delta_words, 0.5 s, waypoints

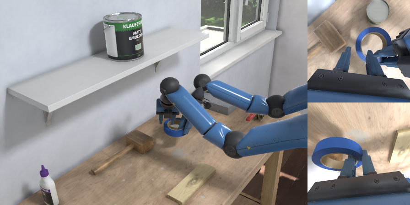R 92 772 1215, -39 88 -26, 68 9 -73, 21. L 21 720 1216, -6 90 43, 100 8 -1, 39. Camera 884, -2 46 89, 100 5 0

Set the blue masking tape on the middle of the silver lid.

R left 23 down 12 away 64 tipnear 4 cw 34 tipright 2 close 20 L right 1 up 1 near 1 tipaway 0
